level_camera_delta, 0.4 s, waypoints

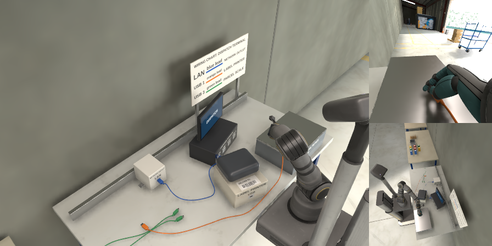R 453 1087 1184, -5 80 60, 100 0 8, 0, tips 10 45 99, 18 38 103, 3 51 108. Base. Camera 1219, -3 64 77, 100 4 0

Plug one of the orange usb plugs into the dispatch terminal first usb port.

R500501500500500500513t501481504i501517502m501510498
